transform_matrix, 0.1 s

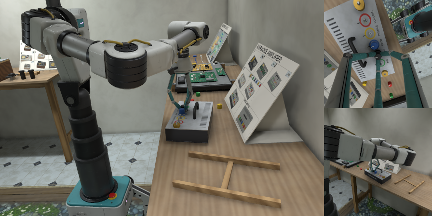R 475 -53 75, -2 0 -100, -56 83 1, 14, tips 0 -13 197, 12 8 199, -11 7 198. Base. Camera 549 -999 471, -16 91 -38, 99 13 -9
matrix: -0.826 -0.563 -0.015 0.475 -0.564 0.826 0.001 -0.053 0.012 0.009 -1.000 0.075; gripper: 0.014; thumb: 0.000 -0.013 0.197; index: 0.012 0.008 0.199; middle: -0.011 0.007 0.198
base: 0.000 0.000 0.000

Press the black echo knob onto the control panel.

matrix: -0.827 -0.563 -0.014 0.475 -0.563 0.827 0.001 -0.053 0.011 0.009 -1.000 0.077; gripper: 0.011; thumb: 0.000 -0.014 0.197; middle: -0.012 0.007 0.198
